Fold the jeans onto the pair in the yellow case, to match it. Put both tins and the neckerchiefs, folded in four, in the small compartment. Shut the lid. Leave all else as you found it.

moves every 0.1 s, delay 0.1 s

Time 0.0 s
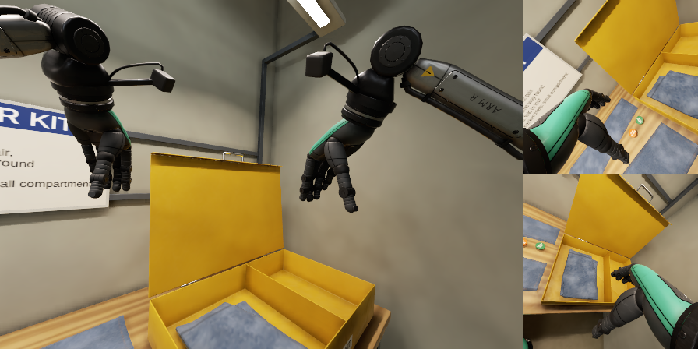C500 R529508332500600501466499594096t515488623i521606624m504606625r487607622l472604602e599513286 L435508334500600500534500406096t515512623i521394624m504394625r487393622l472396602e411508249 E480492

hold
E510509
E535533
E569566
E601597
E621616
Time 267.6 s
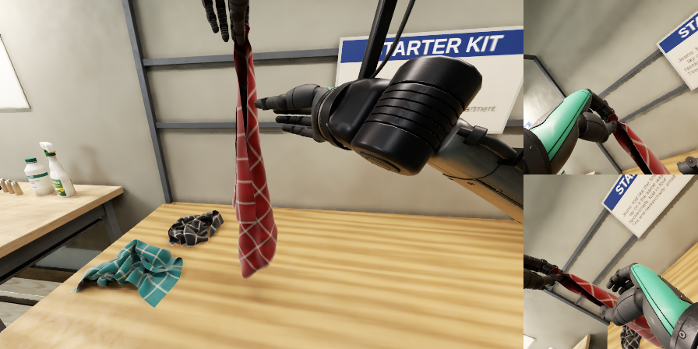C521 R504498336422500563563500578036t515521624i521572625m504573625r488573621l472575609e595546277 L492471350500571571500571429000t515457622i521446625m505447624r487450621l472448609e418491274 E508512

R479495499500508500500
R479495499500508500500
R480494500500508500500
R482495499500507500500e475483509
R489497499500505500500e485489505
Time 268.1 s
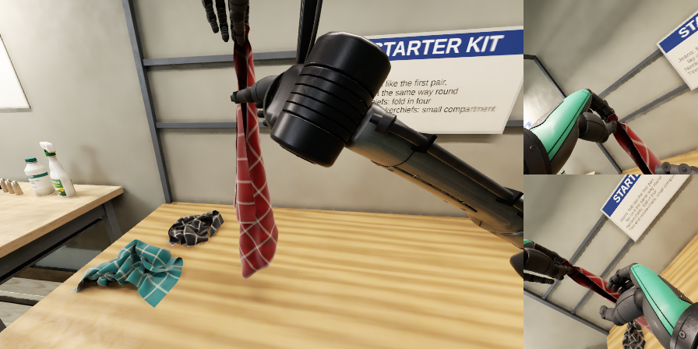C521 R494496336432500573573500568036t515521624i521572625m504573625r488573621l472575609e581539284 L492471350500571571500571429000t515457622i521446625m505447624r487450621l472448609e418491274 E508512

R496498499
hold
hold
hold
hold
hold
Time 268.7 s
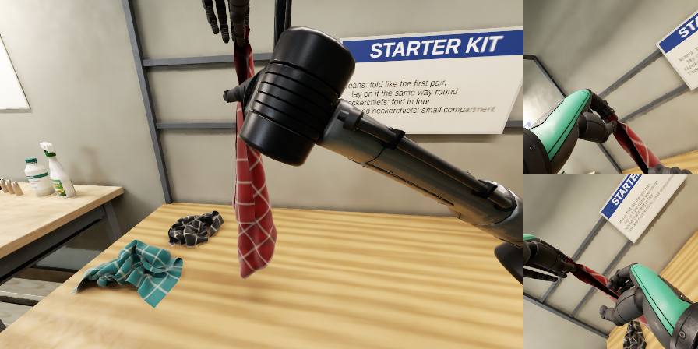C521 R493495336433500575575500567036t515521624i521572625m504573625r488573621l472575609e579538284 L492471350500571571500571429000t515457622i521446625m505447624r487450621l472448609e418491274 E508512

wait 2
R500500500
R498500501
R496500502
R495500503
R495500504
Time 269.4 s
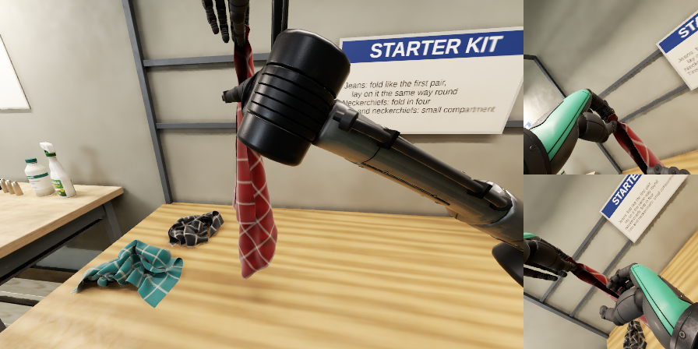C521 R492496337433500575575500567036t515521624i521572625m504573625r488573621l472575609e578538285 L492471350500571571500571429000t515457622i521446625m505447624r487450621l472448609e418491274 E508512

R495499504
R494499504
R494500505
R494500506
R494500507
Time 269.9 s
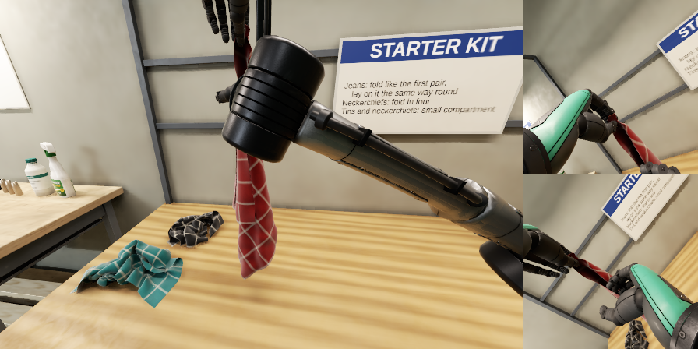C521 R489496340433500575575500567036t515521624i521572625m504573625r488573621l472575609e575538285 L492471350500571571500571429000t515457622i521446625m505447624r487450621l472448609e418491274 E508512

R493500507
R493500509
R494499508
R496499505e499495500
Re501497500
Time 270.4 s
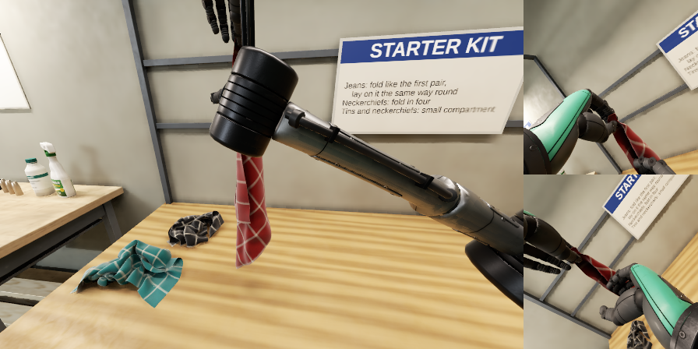C521 R485496344433500575575500567036t515521624i521572625m504573625r488573621l472575609e572537286 L492471350500571571500571429000t515457622i521446625m505447624r487450621l472448609e418491274 E508512

hold
hold
hold
hold
hold
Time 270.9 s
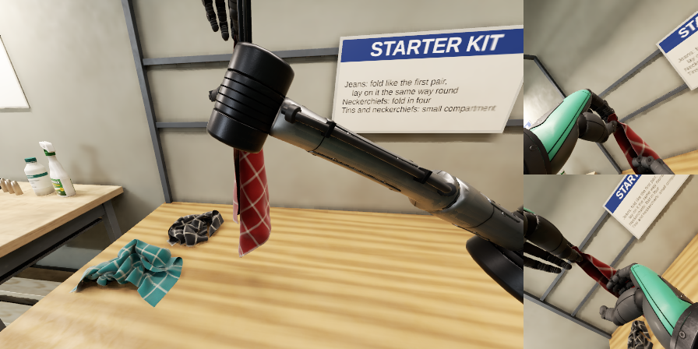C521 R485495344433500575575500567036t515521624i521572625m504573625r488573621l472575609e572536286 L492471350500571571500571429000t515457622i521446625m505447624r487450621l472448609e418491274 E508512

hold
R500500500
hold
hold
hold
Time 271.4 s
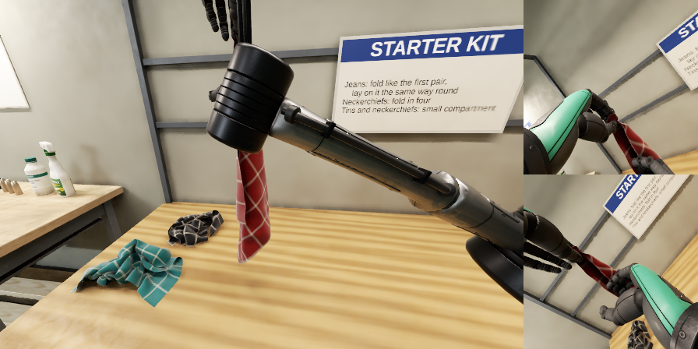C521 R485495344433500575575500567036t515521624i521572625m504573625r488573621l472575609e572536286 L492471350500571571500571429000t515457622i521446625m505447624r487450621l472448609e418491274 E508512

hold
hold
hold
hold
R500506499500498500500m500499500r500499500
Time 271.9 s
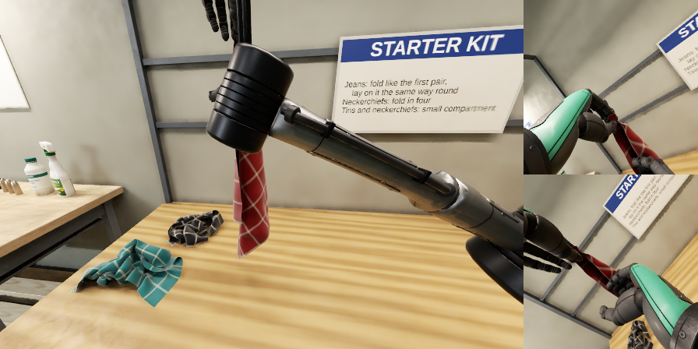C521 R485495344433500575575500567036t515521624i521572625m504573625r488573621l472575609e572536286 L492471350500571571500571429000t515457622i521446625m505447624r487450621l472448609e418491274 E508512

R501513499499497499500r500498500l500498500
R502517499499497499500t500501500r500499500l500499500
R501516499499497499500r500498500l500498500
R501517500498497499500t500505499i500497499m500499499r500495500l500495500
R501516499498497498500t500501500i500499500m499500500r500499500l500499500
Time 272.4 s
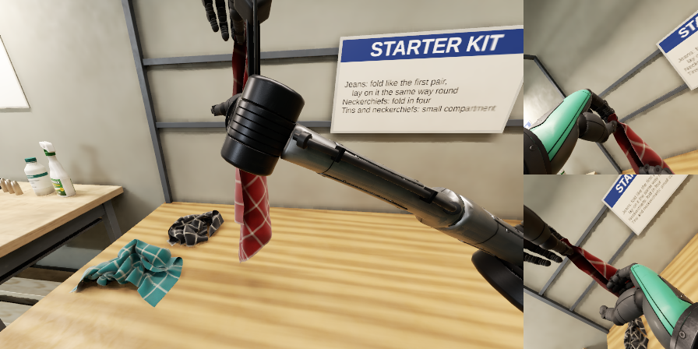C521 R486502343430502571571500570035t515522624i521572625m504572625r488571621l472573609e575542285 L492471350500571571500571429000t515457622i521446625m505447624r487450621l472448609e418491274 E508512

R501516499499497498500t500504500i500498500m500499500r500496500l500496500
R501516499499497499500t500499501i500500501r500502500l500502500
R501517499499497499500t500499500
R501516499499497499500m500499500
R501516499499497499500
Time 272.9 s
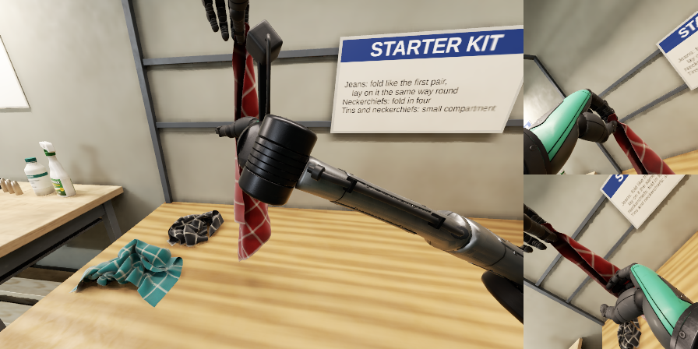C521 R486512343426506567567500574032t515524624i521570626m504571625r488570621l472572609e579548284 L492471350500571571500571429000t515457622i521446625m505447624r487450621l472448609e418491274 E508512

R501516499499497499500t500501500i500499500
R501516499499497498500t500501500
R501516499499497498500i500498499r500499500l500499500
R501516499499497499500i500500499m500499500e509506495
R501515499499498499500
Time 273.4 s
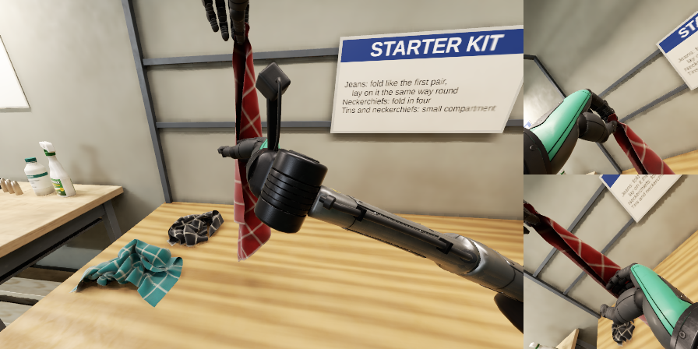C521 R486521343423509563563500578030t515524624i521569625m504570625r488570621l472572609e583553282 L492471350500571571500571429000t515457622i521446625m505447624r487450621l472448609e418491274 E508512

R501509499499499499500i500501500
hold
R499500500
hold
hold
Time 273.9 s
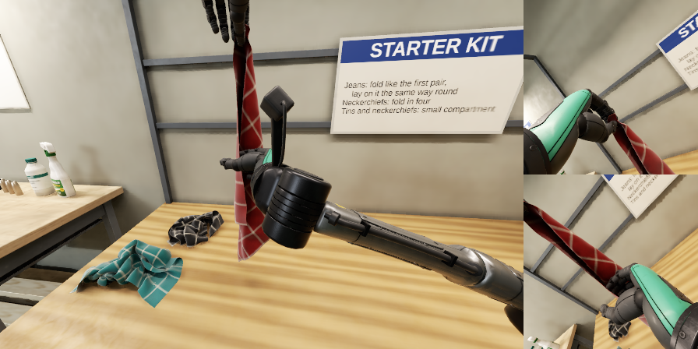C521 R487525343422511562562500579030t515524624i521570625m504569625r488570621l472572609e584554281 L492471350500571571500571429000t515457622i521446625m505447624r487450621l472448609e418491274 E508512

hold
hold
hold
hold
hold
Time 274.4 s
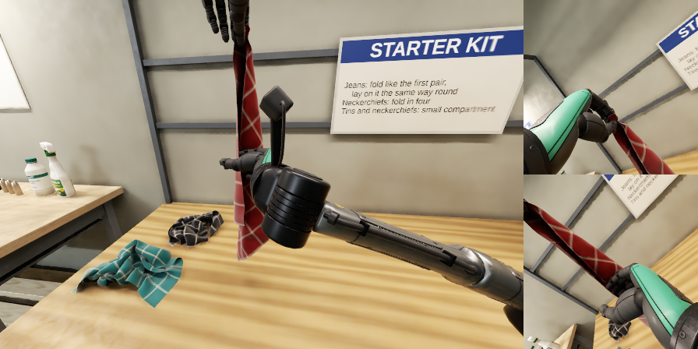C521 R487525343422511562562500579030t515524624i521570625m504569625r488570621l472572609e584554281 L492471350500571571500571429000t515457622i521446625m505447624r487450621l472448609e418491274 E508512

hold
hold
hold
R500507500499499500500i500501500r500499500l500499500
R500514500499497499500t500505499i500499500m500499500r500495500l500495500
R500517499499497498500t500501500r500499500l500499500
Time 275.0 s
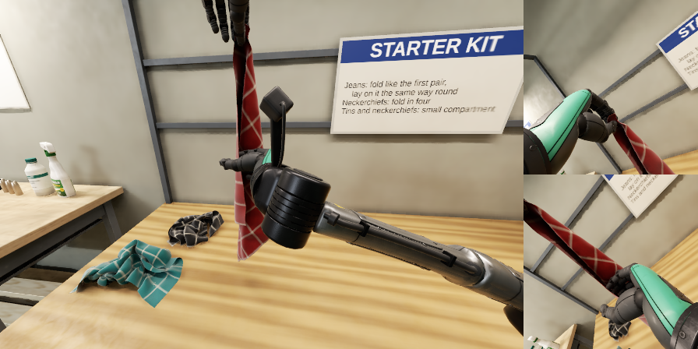C521 R486527343421511561561500579030t515524624i521570625m504569625r488569621l472571609e585556281 L492471350500571571500571429000t515457622i521446625m505447624r487450621l472448609e418491274 E508512

R501516499499497498500t500503500i500499500r500497500l500497500
R501516500499497498500t500506499i500497500m500498500r500498500l500498500e507504496
R500517500t500500501i500501500m500500501r500499500l500499500e507504496
R500517499499498499500t500503499i500498500m500499500r500498500l500497500
R500516499499497498500t500497500i500499500r500503500l500502500
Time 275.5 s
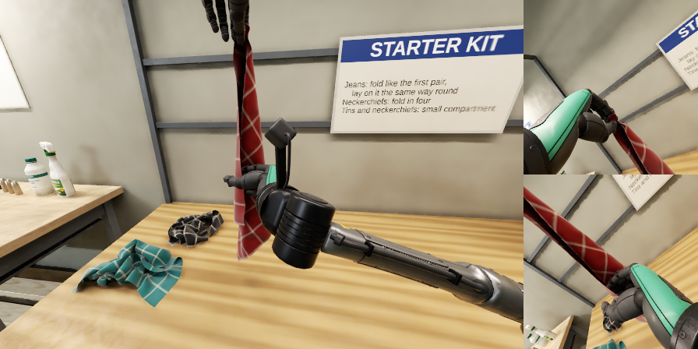C521 R486536342419515557557500582024t515529624i521568625m504568626r488565621l472567609e589559278 L492471350500571571500571429000t515457622i521446625m505447624r487450621l472448609e418491274 E508512

R500517500499497498500t500498500
R500517500499497498500r500502500
R500517500498497498500
R500516499498497499500t500500501m500499500e505504496
R500516499499498499500t500504499i500499500r500495500l500495500e505503496
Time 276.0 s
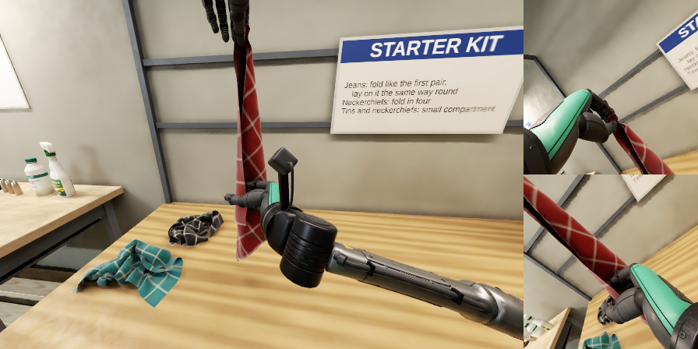C521 R486545342416519551552500585025t515527624i521567625m504567625r488567621l472569609e591562276 L492471350500571571500571429000t515457622i521446625m505447624r487450621l472448609e418491274 E508512

R500515499499498498500t500501500r500499500l501500500
R500510500r500501500
R500504500500499500500l500502500
hold
hold
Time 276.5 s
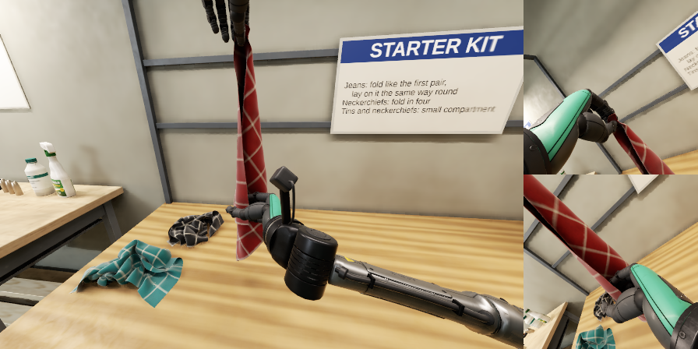C521 R486551342415521549550500587023t515528624i521566625m504566625r488567621l473569609e592564275 L492471350500571571500571429000t515457622i521446625m505447624r487450621l472448609e418491274 E508512

hold
R500504499
R500510498
R500512498
R500510499e499511497
R500508499e498512496
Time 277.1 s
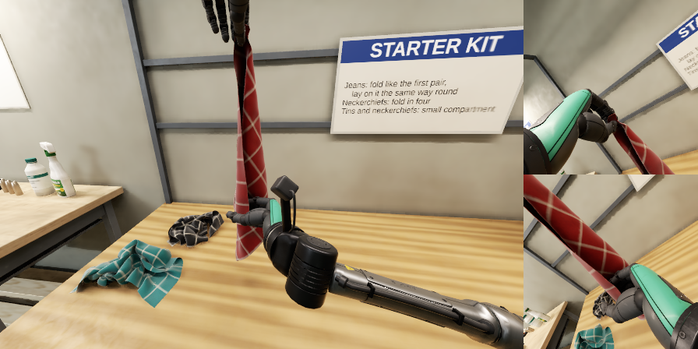C521 R486555342415521549550500586023t515528624i521566625m504566625r488567621l472569609e592567273 L492471350500571571500571429000t515457622i521446625m505447624r487450621l472448609e418491274 E508512

R500505500t500502500i500499500m500498500r500498500l500498500e498511497
R500501500t500504499m500499500r500494500l500495500e499506498
R501501500t501509498i500497500m500498500
R501499501t500503500m500497500r500497500
R502500502i501500500m500499500r500498500l500498500
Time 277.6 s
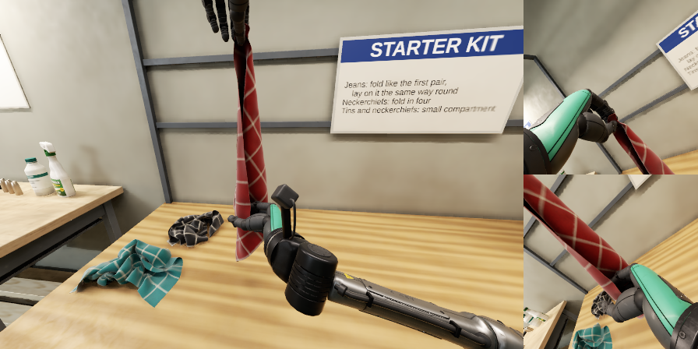C521 R487556342415521549550500587016t515534623i521564625m504564625r488562621l472564609e592570272 L492471350500571571500571429000t515457622i521446625m505447624r487450621l472448609e418491274 E508512

R502500503t500506498i500497499m500498499r500498500l500498500
R502500503t500501500i500496500m500496500r500496500l500496500
R502500502t500502501i500497501
R502500502i500498501m500496501r500495500l501495500
R501500502t500502501i500496500m500496500r500495500l501494500
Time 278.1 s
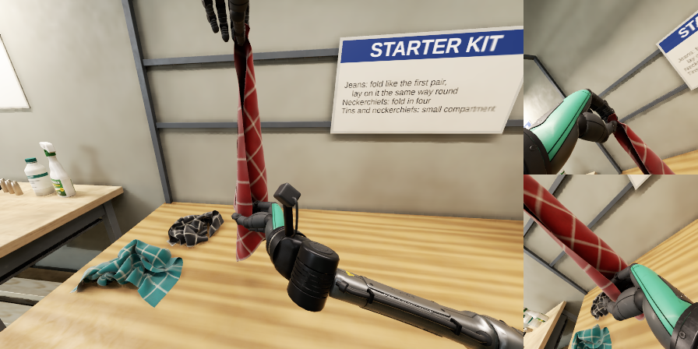C521 R488557343415521549550500587010t515535624i521560625m504560625r488558621l472560609e593570272 L492471350500571571500571429000t515457622i521446625m505447624r487450621l472448609e418491274 E508512

R501499501t500504500i500494500m500495500r500495500l500494500
Rt500505500m500495500r500495500l500494500
R500499500t500505500i500495500m500495500r500495500l500494500
Rt500505500i500494500m500495500r500495500
Rt500506500i500494499m500495500r500496500
